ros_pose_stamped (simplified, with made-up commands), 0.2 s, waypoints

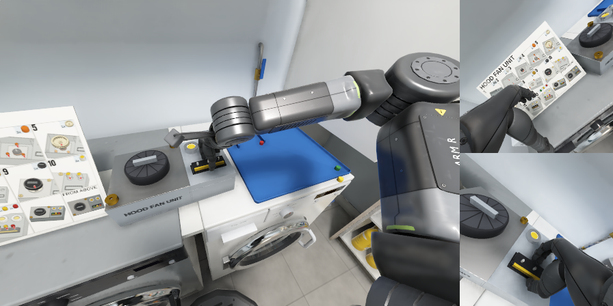R 469 -95 113, 2 2 -100, 100 5 3, 38, tips 15 20 124, 23 73 125, 6 73 125, -9 40 60, -21 39 55. L 331 422 204, 0 0 -100, -100 9 0, 96, tips 15 12 123, 21 -106 124, 4 -106 125, -13 -107 122, -28 -104 102. Base. Head -20 35. Camera 141 -29 446, 69 -28 -67, -34 -94 5
right_pose: {position: {x: 0.4686, y: -0.0947, z: 0.1125}, orientation: {x: 0.688, y: 0.726, z: 0.017, w: 0.000}}
right_gripper: {position: 0.0378}
right_thumb: {thumb_x: 0.0148, thumb_y: 0.0202, thumb_z: 0.1242}
right_index: {index_x: 0.0233, index_y: 0.0730, index_z: 0.1253}
right_middle: {middle_x: 0.0059, middle_y: 0.0729, middle_z: 0.1254}
right_ring: {ring_x: -0.0093, ring_y: 0.0397, ring_z: 0.0600}
right_little: {little_x: -0.0212, little_y: 0.0391, little_z: 0.0547}
left_pose: {position: {x: 0.3312, y: 0.4218, z: 0.2039}, orientation: {x: 0.674, y: -0.739, z: 0.001, w: 0.000}}
left_gripper: {position: 0.0960}
left_thumb: {thumb_x: 0.0151, thumb_y: 0.0120, thumb_z: 0.1231}
left_index: {index_x: 0.0211, index_y: -0.1057, index_z: 0.1242}
left_middle: {middle_x: 0.0040, middle_y: -0.1062, middle_z: 0.1253}
left_ring: {ring_x: -0.0125, ring_y: -0.1069, ring_z: 0.1215}
left_little: {little_x: -0.0281, little_y: -0.1044, little_z: 0.1022}
base: {forward: 0.0000, left: 0.0000, turn_left: 0.000}
head: {pan: -0.350, tilt: 0.610}

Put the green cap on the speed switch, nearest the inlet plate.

right_pose: {position: {x: 0.4682, y: -0.0947, z: 0.1122}, orientation: {x: 0.688, y: 0.726, z: 0.017, w: 0.000}}
right_gripper: {position: 0.0386}
right_thumb: {thumb_x: 0.0148, thumb_y: 0.0199, thumb_z: 0.1247}
right_index: {index_x: 0.0233, index_y: 0.0740, index_z: 0.1253}
right_middle: {middle_x: 0.0059, middle_y: 0.0738, middle_z: 0.1252}
right_ring: {ring_x: -0.0103, ring_y: 0.0397, ring_z: 0.0640}
right_little: {little_x: -0.0214, little_y: 0.0388, little_z: 0.0584}
left_pose: {position: {x: 0.3311, y: 0.4218, z: 0.2040}, orientation: {x: 0.674, y: -0.739, z: 0.001, w: 0.000}}
base: {forward: 0.0000, left: -0.0001, turn_left: 0.000}
